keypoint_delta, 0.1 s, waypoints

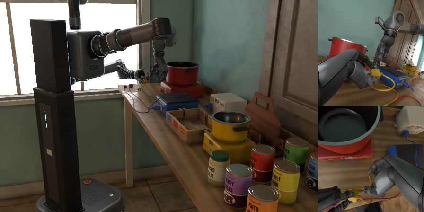R -14 425 1887, -51 80 30, 75 59 -30, 38, tips 16 19 123, 26 74 125, 6 74 124, -13 40 67. L -86 458 1942, 34 37 -87, -86 49 -13, 9, tips 18 -29 123, 25 -65 124, 6 -45 63, -14 -43 56. Base. Camera 574, 0 31 95, 100 -1 0

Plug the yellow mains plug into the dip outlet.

R477505519480485488485496495t500500500i500500500m500500500r500500499 L500500500508496502492505499t508464484i497535482m500500500r500500500 B500500500
